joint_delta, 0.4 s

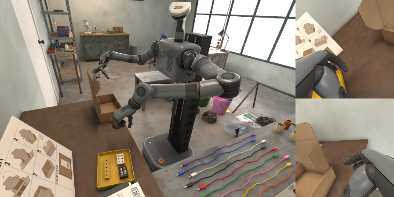R joints 6 55 0 110 94 -58 23, 554 -251 150, -11 76 -64, 99 13 -1, 69, tips 16 -13 122, 29 101 125, 6 43 75, -13 40 67. L joints 19 88 -35 124 54 -49 47, 543 316 114, -1 0 -100, -99 12 1, 36, tips 17 -10 124, 27 -81 125, 6 -44 75, -13 -40 67. Torso joints 652. Base. Camera 686 891 614, -38 -78 -49, -91 41 4

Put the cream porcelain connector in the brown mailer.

R500500500500500500501501t500500500i501504498m500500500r500500499 L517493496329628568325499t500499500i500500500m500500500r500500500 B500500500
